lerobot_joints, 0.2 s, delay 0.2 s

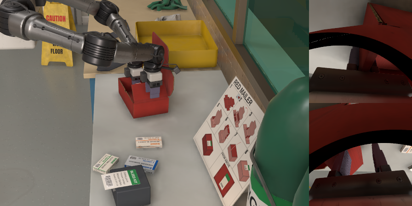R joints 85 38 -108 92 84 -69 42, 549 -212 921, 0 -1 -100, 24 -97 1, 46. L joints 62 18 -92 86 64 -78 86, 489 26 827, 0 0 -100, 24 -97 0, 9. Torso joints 394. Camera 413 -1868 1827, 8 86 -50, 100 -8 1
{"right_j1.pos": 84.7, "right_j2.pos": 38.2, "right_j3.pos": -108.0, "right_j4.pos": 92.1, "right_j5.pos": 84.5, "right_j6.pos": -69.2, "right_j7.pos": 41.5, "right_grip.pos": 49, "left_j1.pos": 62.1, "left_j2.pos": 17.7, "left_j3.pos": -92.1, "left_j4.pos": 86.5, "left_j5.pos": 63.8, "left_j6.pos": -78.2, "left_j7.pos": 86.1, "left_grip.pos": 10, "t1.pos": 393.6}

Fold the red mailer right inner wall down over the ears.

{"right_j1.pos": 82.3, "right_j2.pos": 34.9, "right_j3.pos": -108.6, "right_j4.pos": 91.7, "right_j5.pos": 82.5, "right_j6.pos": -67.5, "right_j7.pos": 45.2, "right_grip.pos": 49, "left_j1.pos": 61.7, "left_j2.pos": 17.9, "left_j3.pos": -92.3, "left_j4.pos": 86.5, "left_j5.pos": 63.7, "left_j6.pos": -78.0, "left_j7.pos": 86.1, "left_grip.pos": 9, "t1.pos": 393.1}
